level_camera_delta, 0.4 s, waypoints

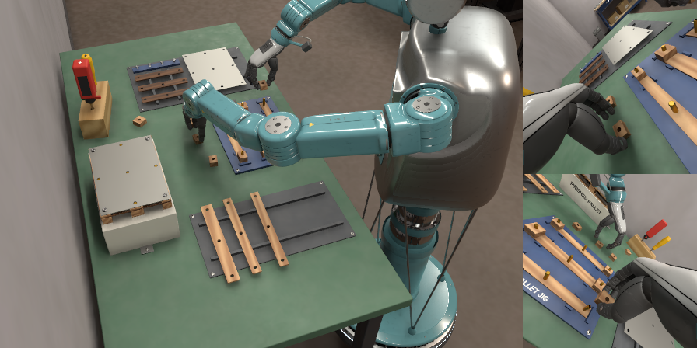R 5 928 1324, 0 100 1, -94 0 -33, 17, tips 16 31 124, 21 63 125, 4 62 125. L -183 983 1169, 0 100 0, 44 0 -90, 47, tips 15 -16 125, 21 -77 126, 4 -78 125. Base. Camera 1016, 0 70 71, 100 0 0

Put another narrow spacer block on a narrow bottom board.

R500500500500500500485t500512497i500492498m500496498 L499500499500500500501t500500500i500500500m500500500 B500500500
